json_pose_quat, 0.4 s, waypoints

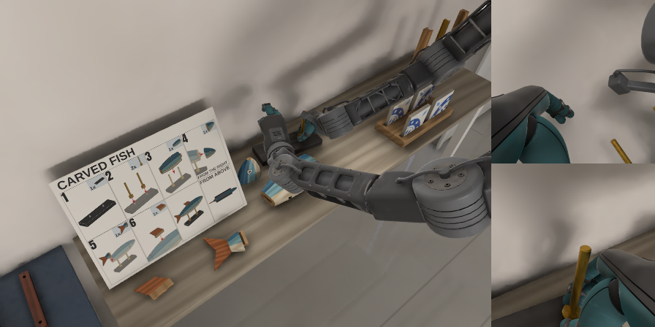R 535 -188 840, 42 -6 -90, -15 -99 0, 17, tips 14 31 124, 24 61 124, 7 64 125, -10 41 59. L 628 -49 977, 25 -66 -70, -24 66 -71, 96, tips 15 12 123, 24 -106 124, 6 -106 125, -10 -40 66. Base. Camera 588 732 1716, 9 -66 -75, -99 -14 0
{"right": {"position": [0.535, -0.188, 0.840], "rotation": [0.016, 0.973, -0.075, 0.217], "gripper": 0.017, "thumb": [0.014, 0.031, 0.124], "index": [0.024, 0.061, 0.124], "middle": [0.007, 0.064, 0.125], "ring": [-0.010, 0.041, 0.059]}, "left": {"position": [0.628, -0.049, 0.977], "rotation": [0.069, -0.163, 0.909, -0.378], "gripper": 0.096, "thumb": [0.015, 0.012, 0.123], "index": [0.024, -0.106, 0.124], "middle": [0.006, -0.106, 0.125], "ring": [-0.010, -0.040, 0.066]}, "base": [0.000, 0.000, 0.000]}

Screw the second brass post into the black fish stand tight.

{"right": {"position": [0.536, -0.190, 0.839], "rotation": [-0.031, 0.966, 0.141, 0.213], "gripper": 0.027, "thumb": [0.015, 0.026, 0.124], "index": [0.024, 0.067, 0.124], "middle": [0.006, 0.070, 0.125], "ring": [-0.010, 0.040, 0.060]}, "left": {"middle": [0.006, -0.107, 0.125]}}
